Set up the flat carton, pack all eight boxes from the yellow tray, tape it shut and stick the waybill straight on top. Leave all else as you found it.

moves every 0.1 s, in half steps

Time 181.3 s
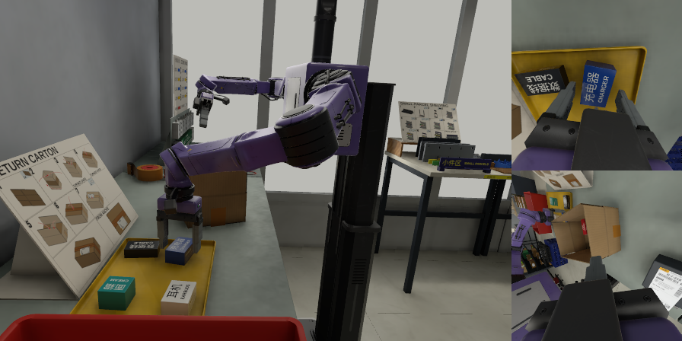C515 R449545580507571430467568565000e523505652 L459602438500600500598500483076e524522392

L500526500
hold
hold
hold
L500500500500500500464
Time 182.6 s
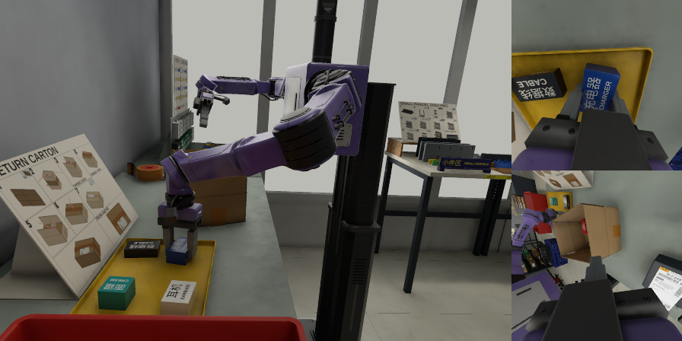C515 R450545580507571430467568565000e523505652 L460607438500600500598500483049e524523393

L501398510500508500500e513468487
L505356531500520500500e507458489
L513354552500536498500e494464495
L515358572500548498500e476466504
L516364582500554498500e463470510
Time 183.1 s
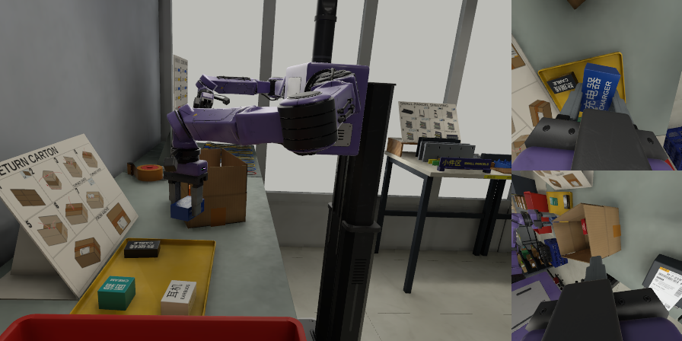C515 R450545580507571430467568565000e523505652 L462578448500600500592500462049e524515391

L518370588500558500500e454472516
L519380596500560500500e441470524
L523406611500556500500e426474537
L528432627500550498500e410482554
L530464642500542498500
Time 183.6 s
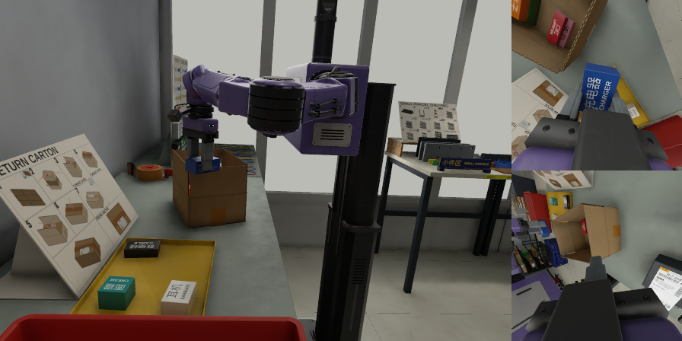C515 R450545580507571430467568565000e523505652 L467557471500600500569500428049e510510397

L532482650500538500500
L533494652500534500500e398498601
L533494654502534500500
L535494654502532500500
L532494648502532500500e425494625
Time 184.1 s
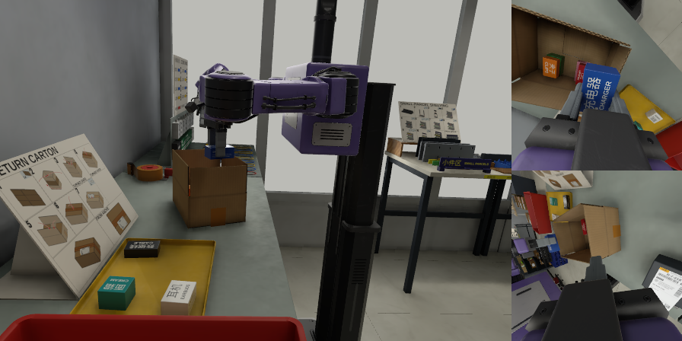C515 R449545580507571430467568565000e523505652 L474555504500600499548499412049e488508419

Re500500500 L524496603502522500500
L513498554
hold
L500502496
hold
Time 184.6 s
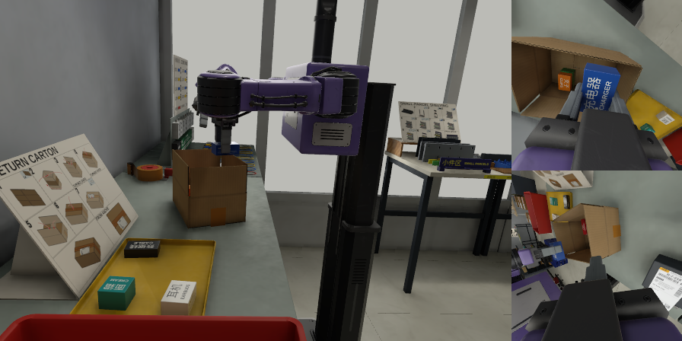C515 R450545580507571430467568565000e523505652 L476555514500600500541500409049e482508431

L498508500
L498546502e502534502
L500592500e508570497
L500626498e514594497
L500636496e520596498
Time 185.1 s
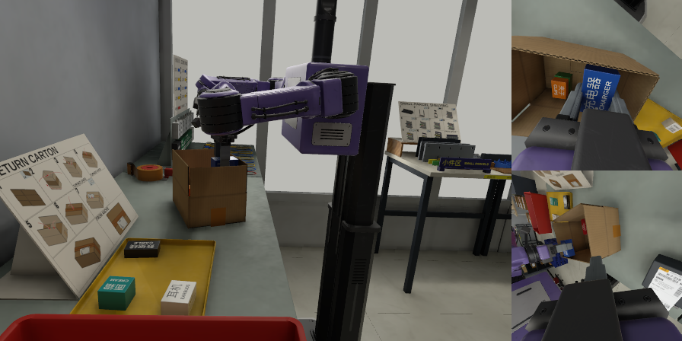C515 R449545580507571430467568565000e523505652 L476570514501600500542499409049e483517431

L500638496e524590500
L500638498e530590499
L500634498e532582503
L500628498500502502500e532574505
L500600498e526556505
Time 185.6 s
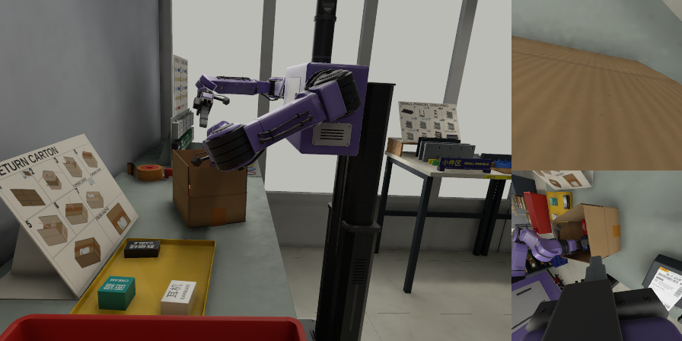C515 R450545580507571430467568565000e523505652 L476597514501600500542499409049e489536432

L500568498
L500534500
L500514500502500502514
hold
L500504500500500500500
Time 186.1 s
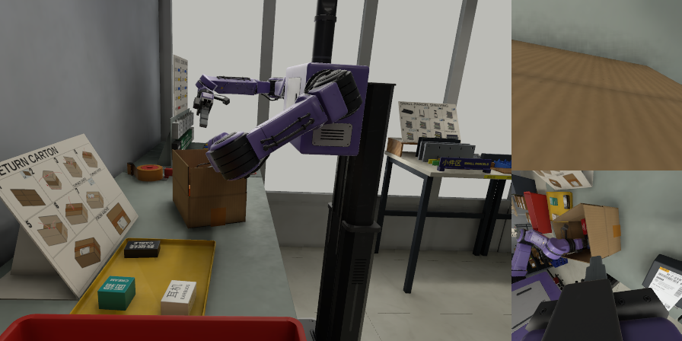C515 R450545580507571430467568565000e523505652 L476606514500600500541500409063e492541432

L500500500
hold
hold
hold
hold
L500446500e488474495
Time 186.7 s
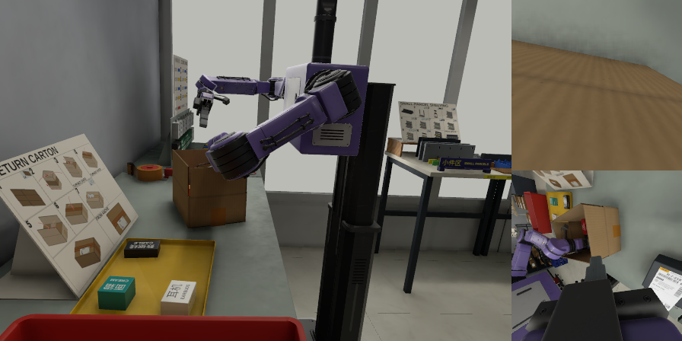C515 R450545580507571430467568565000e523505652 L476606514500600500541500409063e492540432

L500392500e475444490
L498346500e465416489
L500340500e465406493
L500338500e468400495
L498342496e474396497
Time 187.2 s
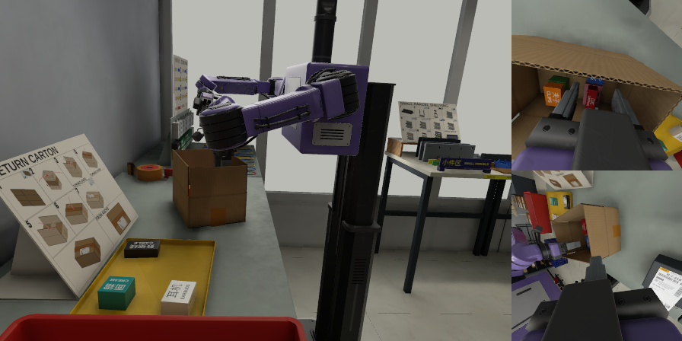C515 R450545580507571430467568565000e523505652 L475574514499600500541501409063e486525430

L492362477500502498500e490408483
L485390452500504498505e508428461
L472436413500510498500e533462429
L460472378498512498507e555494407
L452498353498516498500e577518391
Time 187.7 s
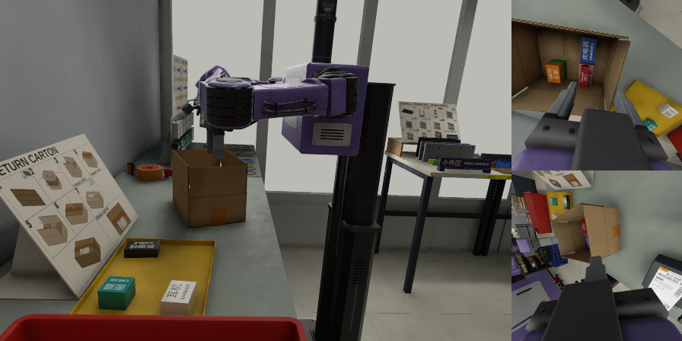C515 R450545580507571430467568565000e523505652 L470557498500600500536500407072e489512419

L451506346500516498503e586520398
L451510344500516500500e592516406
L451510346498516500503e590510418
L451514346498516500500e585514436
L450520348498516500500
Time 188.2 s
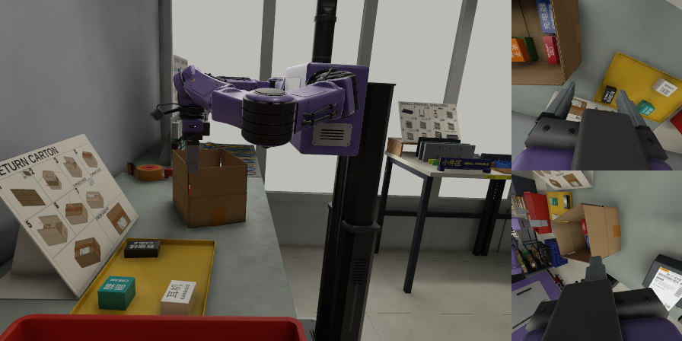C515 R450545580507571430467568565000e523505652 L460558468500600501525501403078e508515400

L450530348498516500500
L450538348498516500500
L452544351500516500500e555512475
L452548353500516502500e544514482
L454554357500516502500e531514489
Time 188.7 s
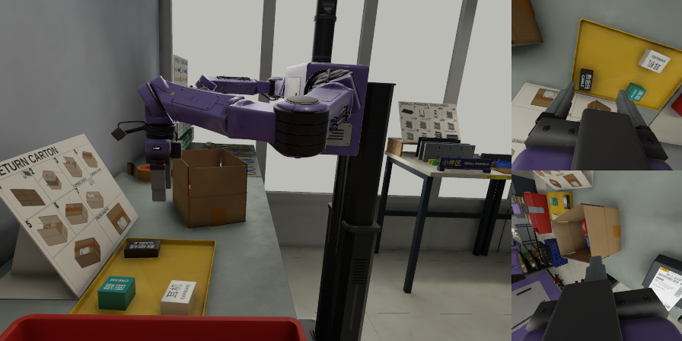C515 R450545580507571430467568565000e523505652 L449568433501600501512501401078e521518393

L453560359498516502500e518516496
L455566361498514502500e508520501
L455572363498514502500
L455574363500514502500
L458570373500514502500
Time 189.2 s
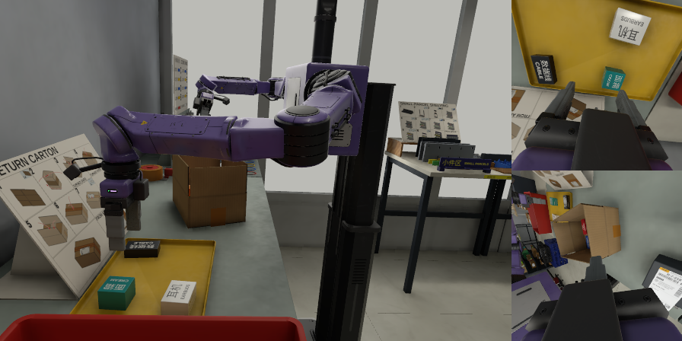C515 R450545580507571430467568565000e523506652 L439582402501600501500501400078e522522393

L471550411
L486526456498504502500
L495506489
hold
hold
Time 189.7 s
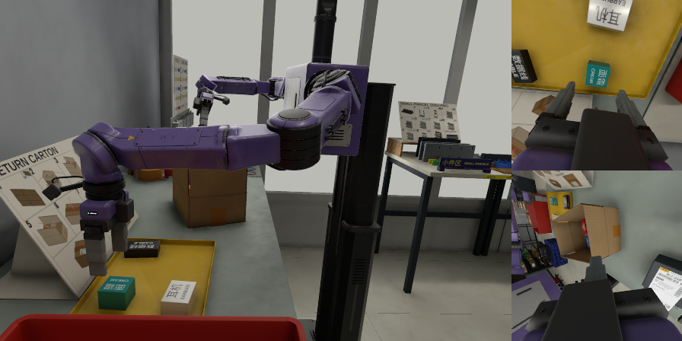C515 R450545580507571430467568565000e523505652 L436587394500600500497500400078e519524395

hold
hold
hold
L498500502
hold
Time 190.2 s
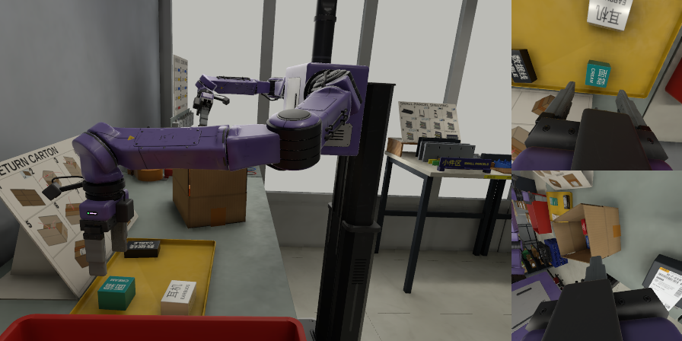C515 R450545580507571430467568565000e523505652 L436587394500600500497500400078e519524395

hold
hold
L500530498e499516506
L500560498500498500500e497528512
L502586500
L500584500
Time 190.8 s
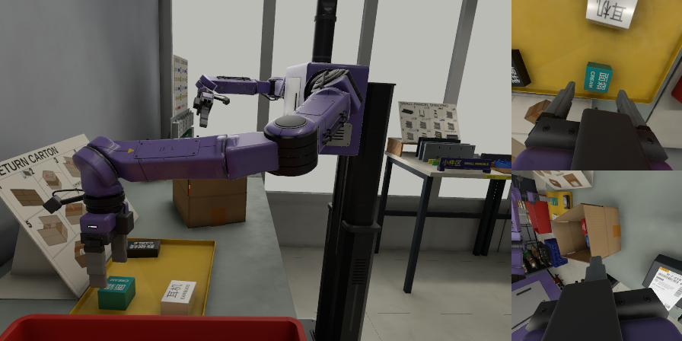C515 R450545580507571430467568565000e523505652 L436595394500600500498500400078e518527397

L502570500500498500500
L502550500
L500526500
hold
L500502500
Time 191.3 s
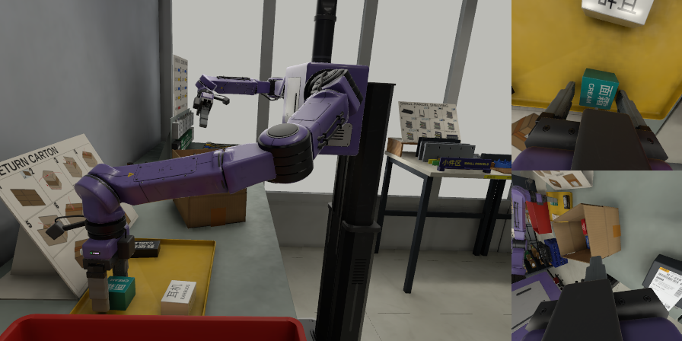C515 R450545580507571430467568565000e523505652 L436606394501600500499500400078e517531399

hold
L500500500500500500464
L500500500
hold
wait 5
L502498500
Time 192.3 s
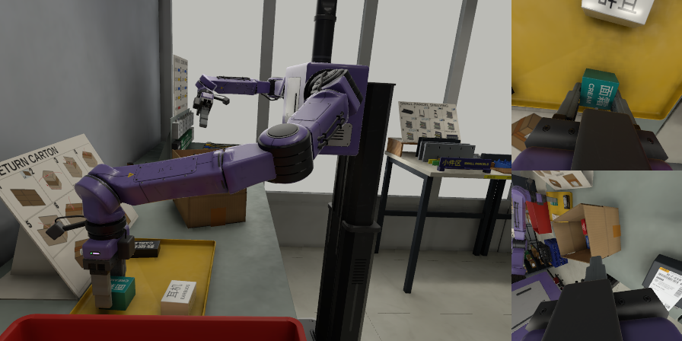C515 R450545580507571430467568565000e523505652 L436606394500600500499500400055e517531399

hold
hold
hold
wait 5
L500500500500500500523
hold
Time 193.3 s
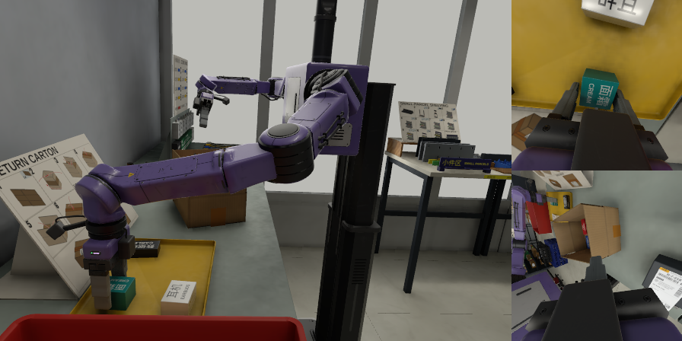C515 R450545580507571430467568565000e523505652 L436606394500600500499500400077e517530398

hold
hold
L502496500
L502466500
L500430500e513478485
L498402500e514472483
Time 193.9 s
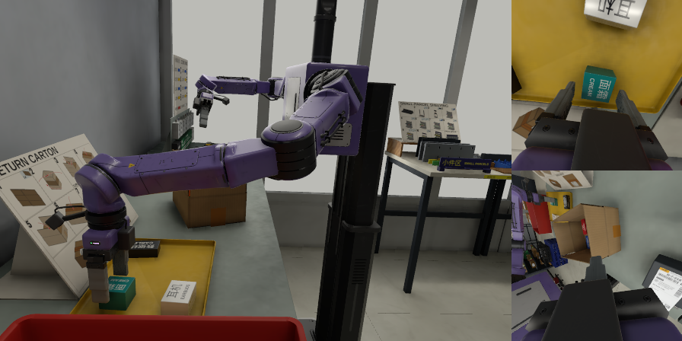C515 R449545580507571430467568565000e523505652 L436599394500600500499500400078e518529397

L500398500
L500426500500500500500
L500460500
hold
hold
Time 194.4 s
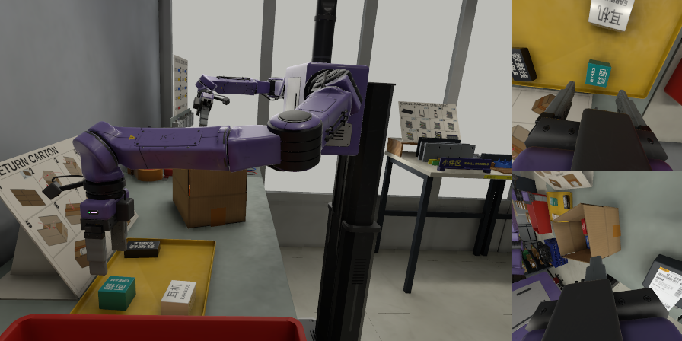C515 R450545580507571430467568565000e523505652 L436587394500600500499500400078e520524395

hold
L502542500
L502582500
L504602500
L500586498e492532515
